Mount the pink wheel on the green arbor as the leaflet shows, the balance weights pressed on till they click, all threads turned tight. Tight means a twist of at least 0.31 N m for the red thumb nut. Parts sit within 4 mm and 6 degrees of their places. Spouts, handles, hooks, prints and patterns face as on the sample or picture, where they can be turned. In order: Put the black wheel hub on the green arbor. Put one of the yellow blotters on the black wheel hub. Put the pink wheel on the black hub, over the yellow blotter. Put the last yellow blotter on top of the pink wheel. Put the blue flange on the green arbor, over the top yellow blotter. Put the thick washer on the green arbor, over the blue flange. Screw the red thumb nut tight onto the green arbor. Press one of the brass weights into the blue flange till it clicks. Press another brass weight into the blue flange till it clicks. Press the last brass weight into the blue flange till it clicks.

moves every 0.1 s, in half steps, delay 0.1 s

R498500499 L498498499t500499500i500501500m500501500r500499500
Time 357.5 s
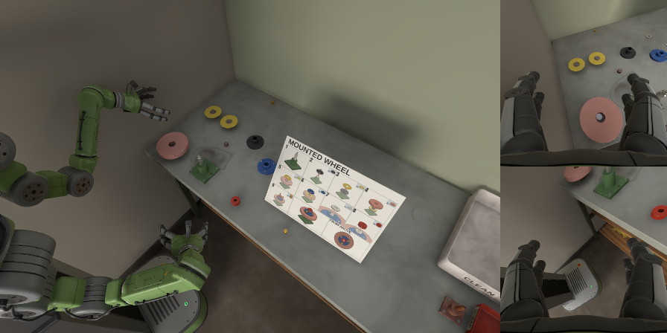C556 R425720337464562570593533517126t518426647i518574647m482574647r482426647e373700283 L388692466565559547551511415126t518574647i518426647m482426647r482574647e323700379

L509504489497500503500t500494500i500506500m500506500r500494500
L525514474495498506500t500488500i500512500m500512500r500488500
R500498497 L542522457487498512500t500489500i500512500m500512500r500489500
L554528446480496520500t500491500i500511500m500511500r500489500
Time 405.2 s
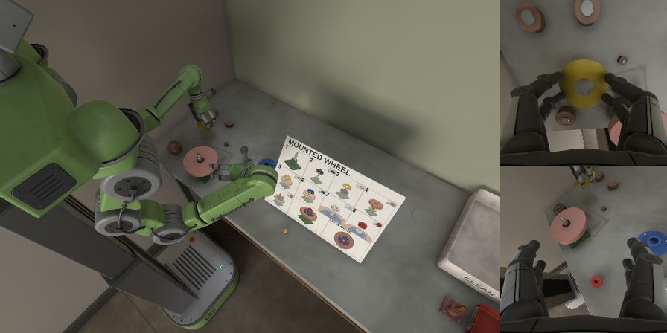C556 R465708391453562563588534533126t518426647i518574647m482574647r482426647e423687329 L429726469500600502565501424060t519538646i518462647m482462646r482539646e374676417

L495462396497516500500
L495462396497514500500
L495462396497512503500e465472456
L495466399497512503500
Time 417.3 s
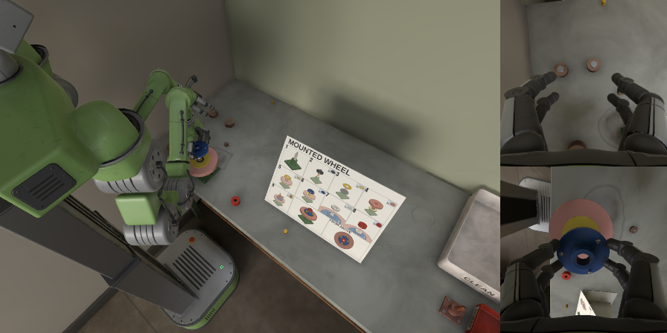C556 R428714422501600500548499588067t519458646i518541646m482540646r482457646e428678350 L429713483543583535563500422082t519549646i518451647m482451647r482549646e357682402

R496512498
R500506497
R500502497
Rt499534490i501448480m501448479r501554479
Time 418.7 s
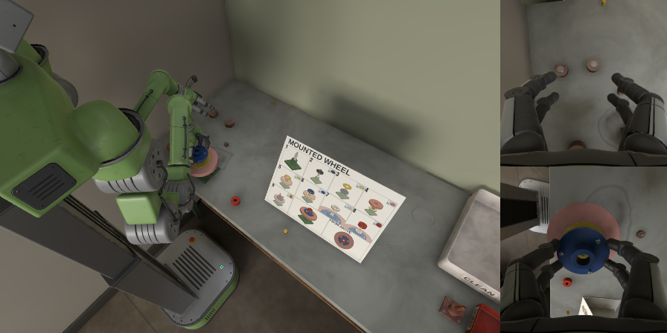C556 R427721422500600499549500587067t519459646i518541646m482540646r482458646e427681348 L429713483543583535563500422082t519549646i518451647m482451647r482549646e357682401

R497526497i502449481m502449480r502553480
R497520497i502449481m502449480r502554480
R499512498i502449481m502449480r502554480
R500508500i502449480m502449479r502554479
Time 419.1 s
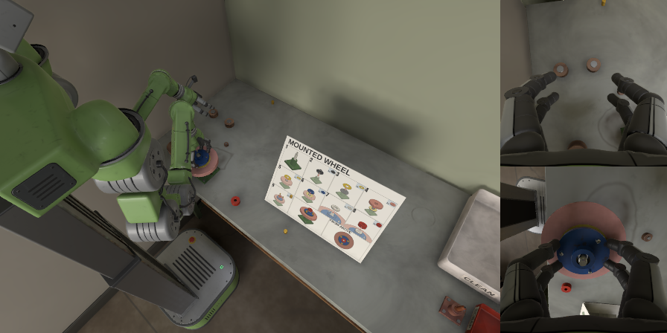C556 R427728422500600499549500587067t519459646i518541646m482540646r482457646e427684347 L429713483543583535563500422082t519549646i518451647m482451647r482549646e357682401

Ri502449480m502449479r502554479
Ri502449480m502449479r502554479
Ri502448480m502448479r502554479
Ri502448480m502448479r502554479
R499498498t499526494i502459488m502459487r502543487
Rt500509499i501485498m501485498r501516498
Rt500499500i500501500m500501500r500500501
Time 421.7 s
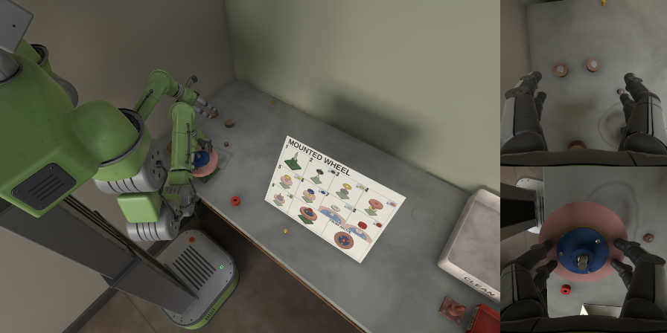C556 R427729422500600500549500587090t519447646i518553646m482553647r482447647e427685347 L429713483543583535563500422126t519571647i518427647m482427647r482573647e357682401

Lt500501499
hold
R502492496 L500502500t500494500i500506500m500506500r500494500
R509478492502498499500 L501510502497498500500t500489500i500512500m500511500r500489500
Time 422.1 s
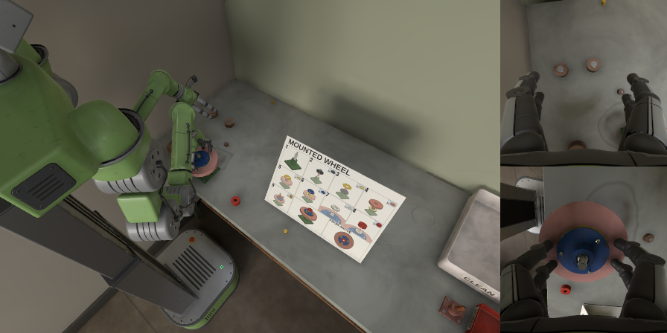C556 R427729422500600500549500587090t519447646i518553646m482553647r482447647e427685347 L429713483543583535563500422126t519573647i518426647m482426647r482574647e357682401

R527468482506494495500 L501520504496496501500t500488500m500511500r500488500
R553466470512490490500 L502526509493494504500t500491499i500510499m500511499r500489499
R568470460515484484500 L502530509491492505500t500494500i500510500m500511500r500489500
R570476458517480480500 L505532509490490503500t500496500i500511500m500511500r500488500
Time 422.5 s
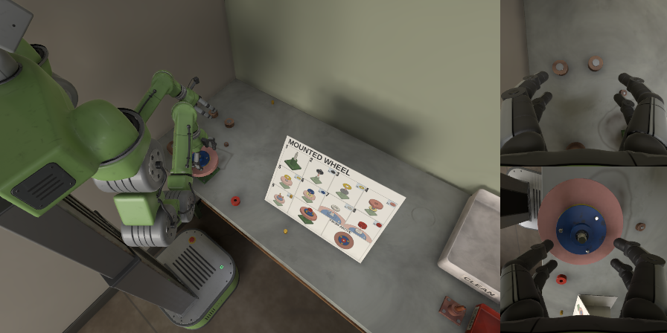C556 R435723418505600506543492590090t519447646i518553646m482553647r482447647e428684342 L429718485541585533566498425102t519559647i518441647m482441647r482558647e359682403

R564482461516480476500 L505532509488490505500t500495500i500511500m500512500r500488500
R557486465516480476500 L502528509488490505500t500494500i500511499m500512497r500488496
R554486467516480476500 L502526509491490505500t500492500i500511494m500512492r500488491
R554486467516482473500 L501524507493492504500t500492500i500512489m500513486r500487485
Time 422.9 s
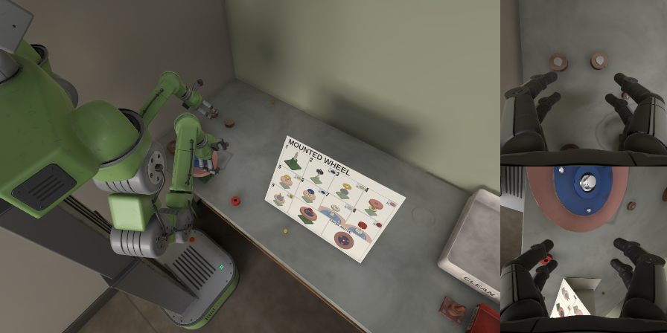C556 R449719410519596521527475593090t519447646i518553646m482553647r482447647e427686328 L430725487535589528571494430082t519552647i518454646m482456645r482543644e362682408

R558486466515482471500 L500520506494494502500t500491497i500512485m500512487r500489488
R562484462513482473500 L500518506497496503500t500491493i500511489m500511492r500490493
R561484463512484477500 L501516504497496503500t500491490i500508495m500503497r500497498
R556484467510488481500 L501510504t500489487i500503499m500503499r500496499
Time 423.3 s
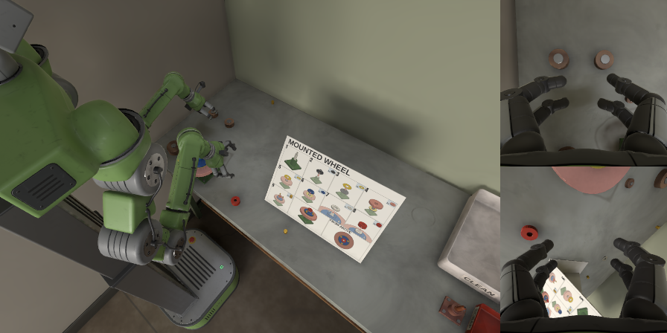C556 R462715403533588534508461592090t519447646i518553646m482553647r482447647e423686314 L430730489532591526574493433054t519540642i518470631m482472631r482528631e364681411

R546488474505492485500 L500508503t500489491i500503500m500502500
R531492481504496489500e479492481 L498506501t500492496i500501500m500501500r500499500
R516494488502498493500e487492488 L500504500500498500500t500503505i500505499m500504499r500496499
Lt500506503i500501500m500501500r500499500e503504503
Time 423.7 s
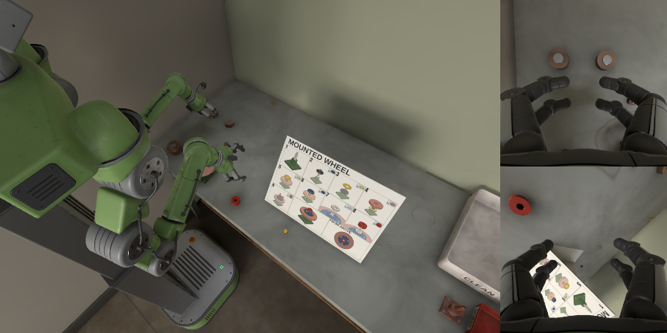C556 R471713399539583540499457590090t519447646i518553646m482553647r482447647e417685307 L430732489532591526575493434039t519528632i518473631m482473631r482526630e365681412

Lt500500497
Lt500496495r500501500
hold
Lt500498499r500501500
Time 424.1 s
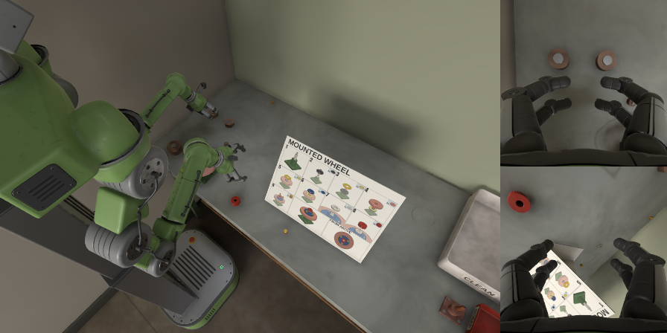C556 R472713399539583540498457590090t519447646i518553646m482553647r482447647e417685307 L431732490531591526575493435038t519529631i518475631m482475631r482525630e365682412

Lt500497500
L497498497
hold
hold
hold
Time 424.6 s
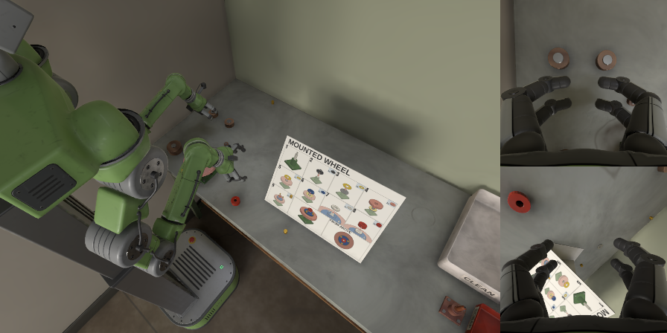C556 R472713399539583540498457590090t519447646i518553646m482553647r482447647e417685307 L430732489531591526575493435036t519526631i518475631m482475631r482526630e365682412

B501498496
B504491485
B507481469
B511471454
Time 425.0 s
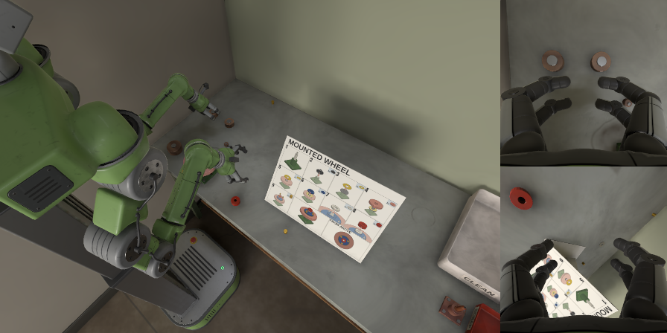C556 R474712396541583538501458591090t519447646i518553646m482553647r482447647e417685306 L436732487533591525573492432036t519526631i518474631m482474631r482526630e367682411

B513463442
B515457434
B515455429
B515455430
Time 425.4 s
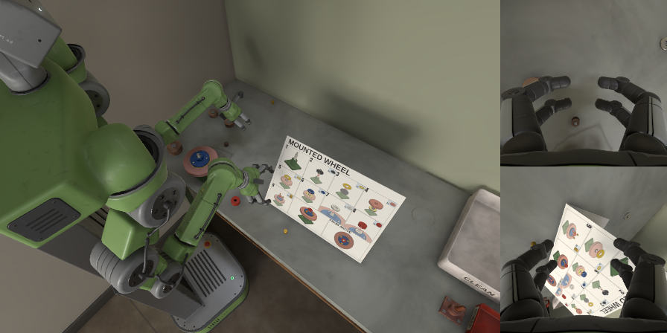C556 R499713370547583531517457589090t519447646i518553646m482553647r482447647e424685294 L477732467536591519560493420036t519526631i518474631m482474631r482526630e392682406

B514458434
R491496499 B513464443
B510473454
B507482469
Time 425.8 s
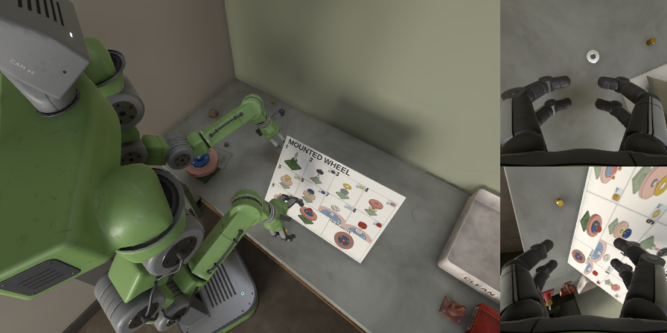C556 R517713339551583522533457584090t519447646i518553646m482553647r482447647e430685277 L514731439539591512544493411036t519526631i518474631m482474631r482526630e420682394

B503491485
hold
hold
hold
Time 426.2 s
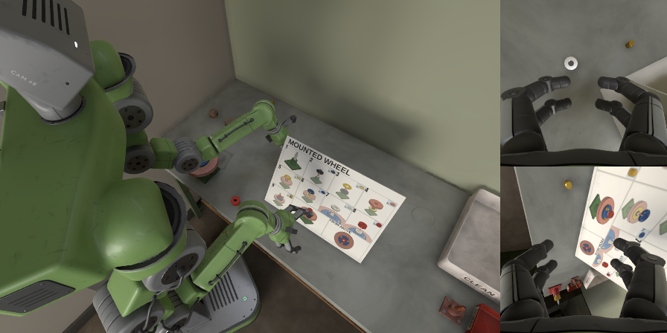C556 R520713332552583520536457583090t519447646i518553646m482553647r482447647e431685273 L521732432539591510541493409036t519526631i518474631m482474631r482526630e428682390

hold
hold
hold
hold
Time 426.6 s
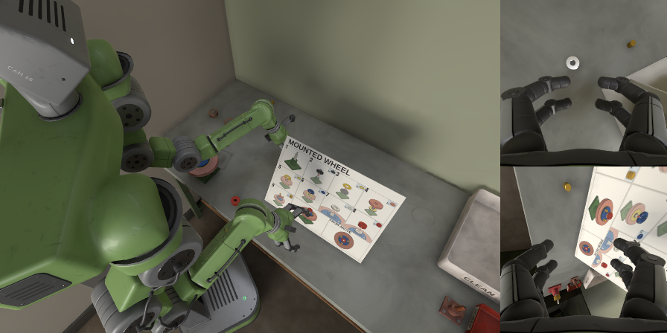C556 R520713333553583519537457583090t519447646i518553646m482553647r482447647e431685273 L520732433539591510541493409036t519526631i518474631m482474631r482526630e428682390

hold
hold
L508512512495492506500
L521524522489484515500
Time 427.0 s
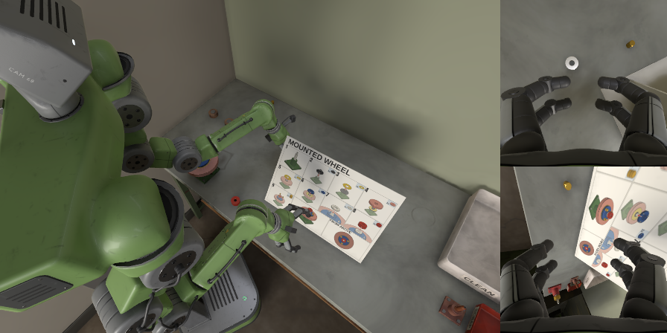C556 R520713333553583520536457583090t519447646i518553646m482553647r482447647e431685273 L521732433539592510541492409036t519526631i518474631m482474631r482526630e428682390

L524526524486480520500
L522524523488476521500
L520522520488474521500
L518520519487476523500
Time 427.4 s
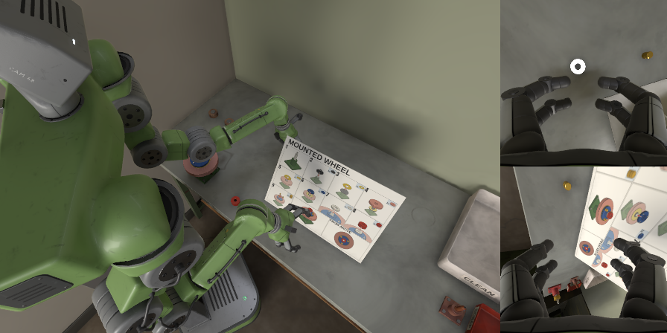C556 R520713333553583520537457583090t519447646i518553646m482553647r482447647e431685273 L525738438524597506557491418036t519526631i518474631m482474631r482526630e441678397

L518522519489476524500
L518524519492476523500
L517528516495478520500
L513530515497482516500
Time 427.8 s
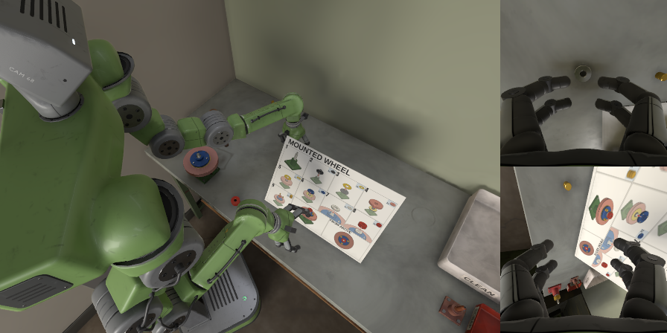C556 R520713333553583520536457583090t519447646i518553646m482553647r482447647e431685273 L529744442506600501571497430036t519526631i518474631m482474631r482526630e456669405

L507526508499490508500
L501516503
L496506498
hold
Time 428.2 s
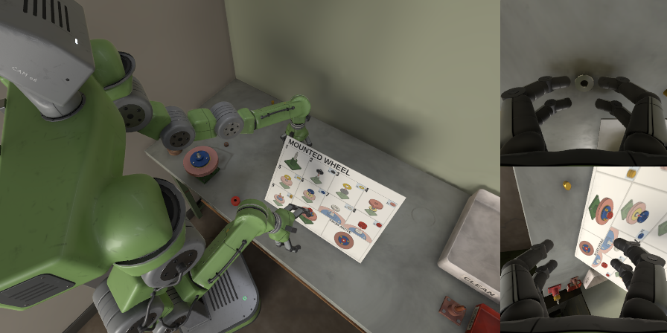C556 R520713333553583520537457583090t519447646i518553646m482553647r482447647e431685273 L530749444500600500576500435036t519526631i518474631m482474631r482526630e465664409

hold
hold
hold
hold
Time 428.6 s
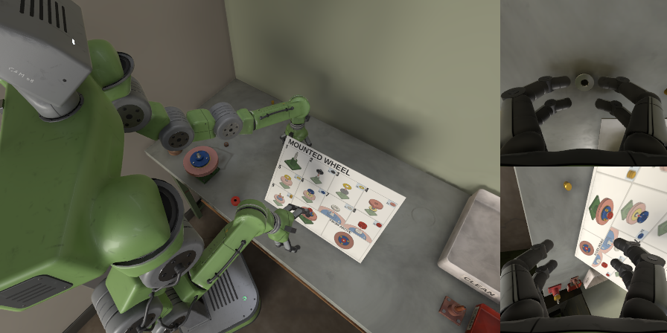C556 R520713333553583520536457583090t519447646i518553646m482553647r482447647e431685273 L530749443500600500576500435036t519526631i518474631m482474631r482526630e465665409

L500498500
hold
hold
hold
L499510497
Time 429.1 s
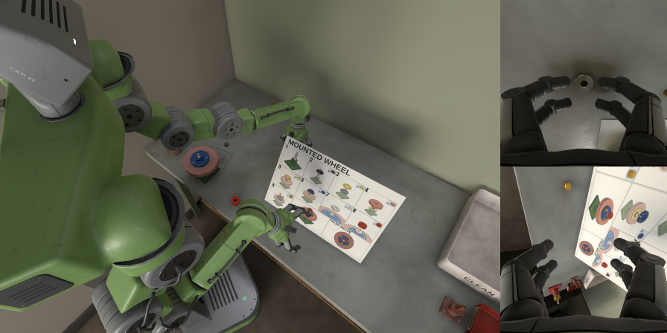C556 R520713333553583520537457583090t519447646i518553646m482553647r482447647e431685273 L531749444500600500576500435036t519526631i518474631m482474631r482526630e465664409

L499520497
L499526497
L501526498
L498522499
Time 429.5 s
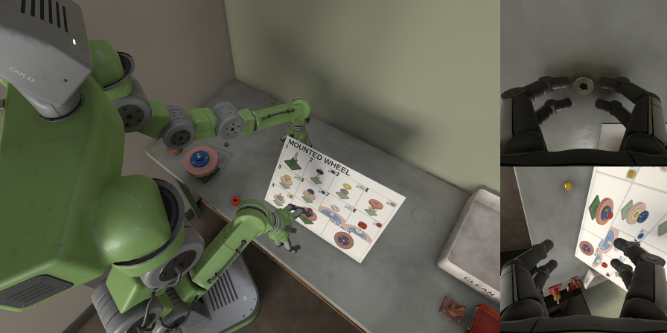C556 R520713333553583520537457583090t519447646i518553646m482553647r482447647e431685273 L531753443500600500576500435036t519526631i518474631m482474631r482526630e466664409

L498512499
hold
L496502498
Li500499500
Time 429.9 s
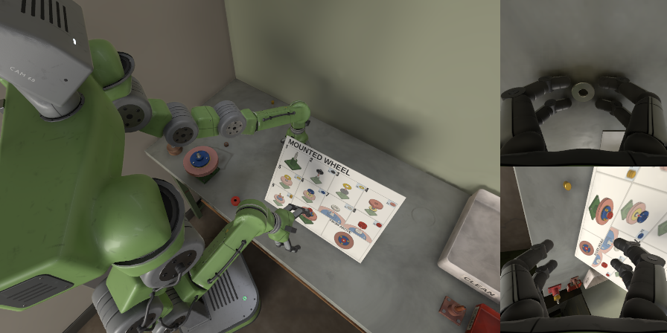C556 R520713333553583520536457583090t519447646i518553646m482553647r482447647e431685273 L531756443500600500576500435035t519526631i518475630m482475630r482526630e467664410

hold
Lt500498500i500502500m500502500r500498500
Lt500492500i500508500m500508500r500492500
Lt500488500i500512500m500512500r500488500
Li500512500m500511500r500489500
